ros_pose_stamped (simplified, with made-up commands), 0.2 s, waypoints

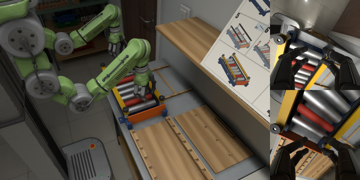R 473 -178 137, 10 -4 -99, 83 56 6, 38, tips 18 -27 147, 18 27 146, -18 27 147, -18 -27 146. L 472 212 137, 3 -6 -100, 91 41 0, 39, tips 18 28 146, 18 -28 147, -18 -27 147, -18 27 146. Base. Camera 190 -795 799, 25 69 -68, 92 -38 -5
right_pose: {position: {x: 0.4729, y: -0.1778, z: 0.1365}, orientation: {x: 0.470, y: 0.881, z: 0.004, w: 0.056}}
right_gripper: {position: 0.0383}
right_thumb: {thumb_x: 0.0185, thumb_y: -0.0273, thumb_z: 0.1465}
right_index: {index_x: 0.0184, index_y: 0.0270, index_z: 0.1464}
right_middle: {middle_x: -0.0184, middle_y: 0.0271, middle_z: 0.1467}
right_ring: {ring_x: -0.0184, ring_y: -0.0270, ring_z: 0.1465}
left_pose: {position: {x: 0.4717, y: 0.2120, z: 0.1368}, orientation: {x: 0.544, y: 0.839, z: -0.020, w: 0.028}}
left_gripper: {position: 0.0393}
left_thumb: {thumb_x: 0.0184, thumb_y: 0.0278, thumb_z: 0.1464}
left_index: {index_x: 0.0184, index_y: -0.0275, index_z: 0.1466}
left_middle: {middle_x: -0.0184, middle_y: -0.0267, middle_z: 0.1465}
left_ring: {ring_x: -0.0184, ring_y: 0.0268, ring_z: 0.1464}
base: {forward: 0.0000, left: 0.0000, turn_left: 0.000}

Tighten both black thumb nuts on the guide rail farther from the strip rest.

right_pose: {position: {x: 0.4678, y: -0.1743, z: 0.1378}, orientation: {x: 0.276, y: 0.959, z: 0.003, w: 0.058}}
right_gripper: {position: 0.0384}
right_thumb: {thumb_x: 0.0185, thumb_y: -0.0273, thumb_z: 0.1472}
right_index: {index_x: 0.0184, index_y: 0.0269, index_z: 0.1472}
right_middle: {middle_x: -0.0184, middle_y: 0.0275, middle_z: 0.1467}
right_ring: {ring_x: -0.0184, ring_y: -0.0271, ring_z: 0.1464}
left_pose: {position: {x: 0.4677, y: 0.2150, z: 0.1372}, orientation: {x: 0.337, y: 0.941, z: -0.013, w: 0.032}}
left_gripper: {position: 0.0394}
left_thumb: {thumb_x: 0.0186, thumb_y: 0.0283, thumb_z: 0.1463}
left_index: {index_x: 0.0184, index_y: -0.0277, index_z: 0.1465}
left_middle: {middle_x: -0.0184, middle_y: -0.0270, middle_z: 0.1466}
left_ring: {ring_x: -0.0184, ring_y: 0.0264, ring_z: 0.1464}
